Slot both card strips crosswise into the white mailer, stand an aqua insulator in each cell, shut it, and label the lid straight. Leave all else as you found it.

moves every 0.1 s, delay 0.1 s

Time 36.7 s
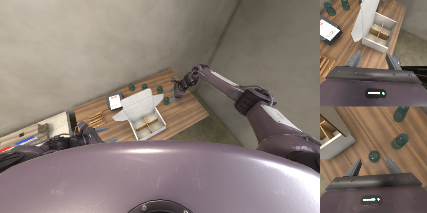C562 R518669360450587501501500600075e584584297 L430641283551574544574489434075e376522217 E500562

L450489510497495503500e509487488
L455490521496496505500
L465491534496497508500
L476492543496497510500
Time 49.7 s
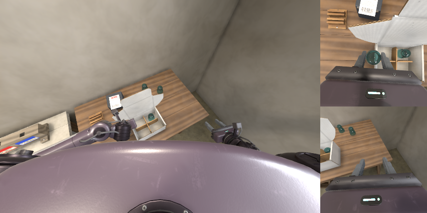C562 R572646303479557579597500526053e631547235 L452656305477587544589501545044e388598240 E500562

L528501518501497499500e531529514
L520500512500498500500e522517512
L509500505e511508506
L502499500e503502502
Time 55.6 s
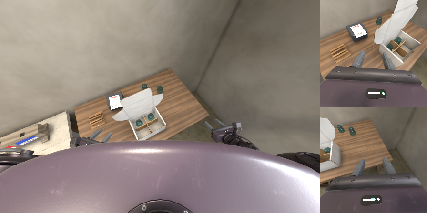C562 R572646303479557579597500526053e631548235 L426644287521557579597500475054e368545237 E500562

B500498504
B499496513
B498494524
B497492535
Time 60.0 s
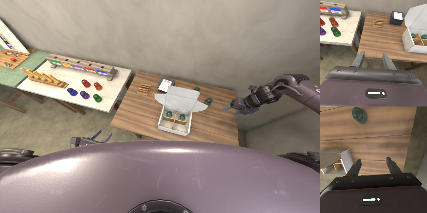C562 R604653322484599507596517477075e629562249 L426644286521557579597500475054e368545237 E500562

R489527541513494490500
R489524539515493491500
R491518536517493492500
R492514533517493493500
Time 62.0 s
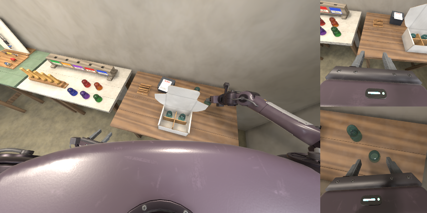C562 R596669353500587550600500500075e623577254 L426644286521557579597500475054e368545237 E500562

R500518509
R499520511
R499518510500500499500
R500516509
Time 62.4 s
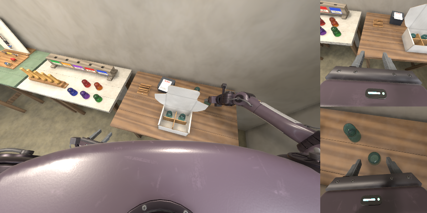C562 R596677357500587550600500500075e618584258 L426644286521557579597500475054e368545237 E500562

R500514507
R500508504
hold
hold
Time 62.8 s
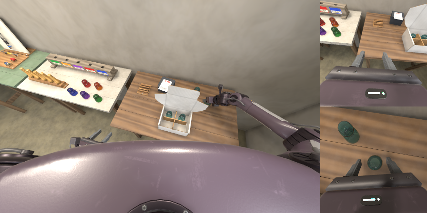C562 R596682360501587550600499500075e616587261 L426644286521557579597500475054e368545237 E500562

R500499499500500500460
R500499499500500500460
R500499499500500500460
hold
R500499499500500500473
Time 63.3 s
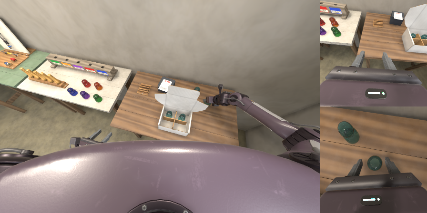C562 R596682360501587550600499500054e616587261 L426644286521557579597500475054e368545237 E500562

hold
hold
hold
R500487497
R501476493
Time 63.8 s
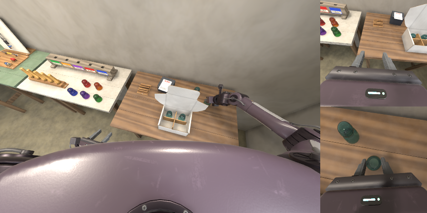C562 R596682360500587549600500500043e617586260 L426644286521557579597500475054e368545237 E500562

R504472478501501500500
R505474462501502500500
R506475455500503500500
R504475455500503501500
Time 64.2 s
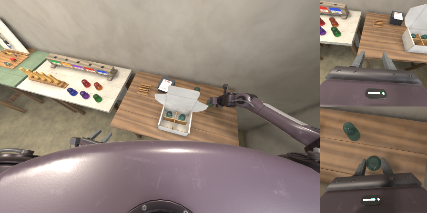C562 R597670348502586550600499498043e626573250 L426644286521557579597500474054e368545237 E500562

R498476456500503501500
R492476457500503500500
R484478459500504500500
R475481462500504500500
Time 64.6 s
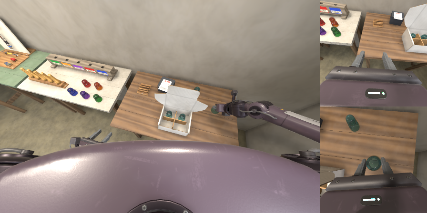C562 R596659330504586550600500493043e630554242 L426644286521557579597500475054e368545237 E500562

R466485467500504500500
R460489472500504500500
R455493478500503500500
R453496482500503500500
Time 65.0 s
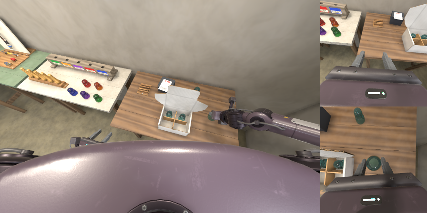C562 R580654316507586550599500486043e631555242 L426644286521557579597500475054e368545237 E500562

R452498486500504500500
R451500489500504500500
R450501491500504500500
R452503493500504500500
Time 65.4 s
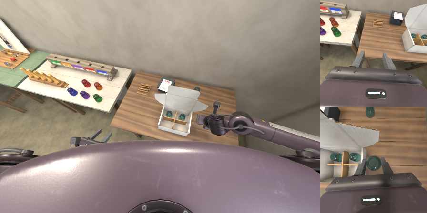C562 R559653310510587549598500481043e624578246 L426644286521557579597500475054e368545237 E500562

R456505494500504500500
R460507493500503500500
R468506494500503501500
R478504496500502501500
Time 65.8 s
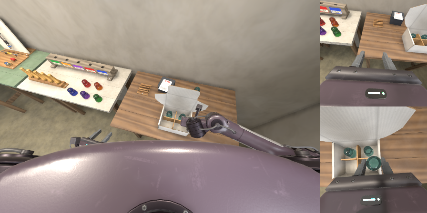C562 R540656308513587548597499475043e610599249 L426644286521557579597500475054e369545237 E500562

R489502497
hold
hold
hold
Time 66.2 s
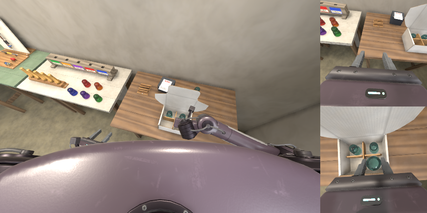C562 R535657307513587548597500474043e608601250 L426644286521557579597500475054e369545237 E500562

hold
hold
R501500499
hold
hold
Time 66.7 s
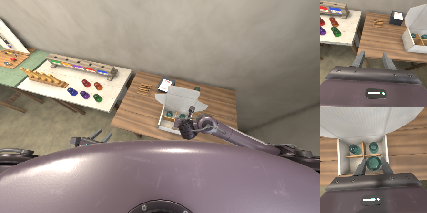C562 R536657307513587548597500474043e608601250 L426644286521557579597500475054e369545237 E500562

hold
R500510498
R500520497
R502525498
R502527498
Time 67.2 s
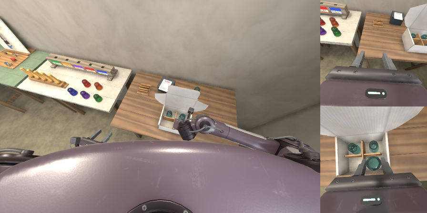C562 R535663307513586549597500474043e610594263 L426644287521557579597500475054e369545237 E500562

R502528498500501500500
R501527498
R501523497
R501519498
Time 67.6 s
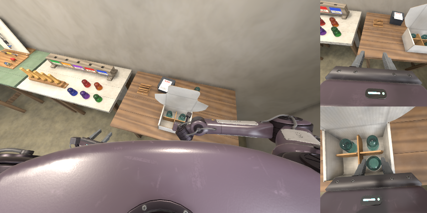C562 R536675306514586548596500473043e607588276 L426644286521557579597500475054e369545237 E500562

R501514499
R501510499500499500510
R501505498
hold
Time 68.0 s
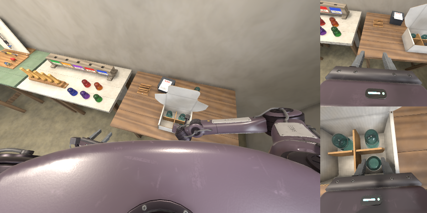C562 R536681306513586549596500474043e604587280 L426644286521557579597500475054e369545237 E500562

hold
R501500499
hold
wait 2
R500486499
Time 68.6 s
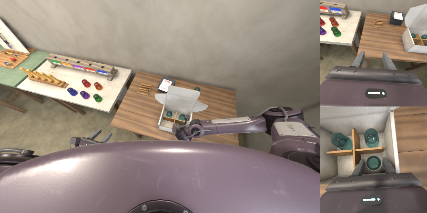C562 R536681306513586548597500474053e604587280 L426644286521557579597500475054e369545237 E500562

R500473499
R502469499
R502469499500500500500
R504470499500500500522
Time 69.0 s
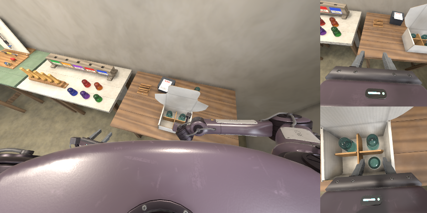C562 R536670306513587548597500474053e610591269 L426644286521557579597500474054e369545237 E500562

R519474500498497499500e512506464
R537479502496493497500
R548484504495491497500
R551490505495491498500
